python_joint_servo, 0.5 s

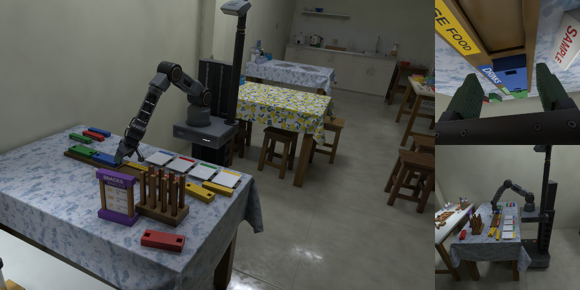R joints 9 50 95 -47 41 -60, 537 -170 83, -1 -49 -87, 100 -2 0, 71. Torso joints 553. Base. Camera 1620 806 839, -83 -36 -42, -43 90 8
arm.servo_j([0.161, 0.869, 1.660, -0.828, 0.717, -1.050])
arm.gripper.move(0.071)
torso.move(0.553)
base.move(0.000, 0.000, 0.000)

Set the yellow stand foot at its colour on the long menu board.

arm.servo_j([-0.051, 0.819, 1.699, -0.526, 0.729, -1.041])
